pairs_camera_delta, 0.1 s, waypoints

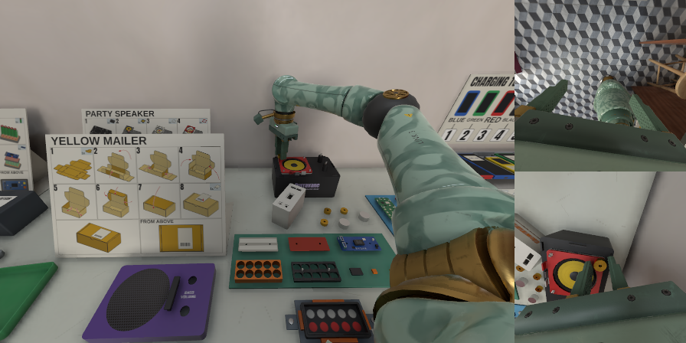R 84 -64 680, -1 83 56, -41 -51 76, 28. L -425 442 -110, 0 83 56, 20 -55 81, 110. Base. Head -44 34. Camera 1262, 0 -83 -56

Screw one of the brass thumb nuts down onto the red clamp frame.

R: position x=+0 y=-1 z=+0 rotation rx=-0.2 ry=-5.6 rz=-3.9 grip=-12 | L: position x=+0 y=-1 z=+0 | base forward=+0 left=+0 turn_left=+0.0 | head pan=+0.6 tilt=+0.3
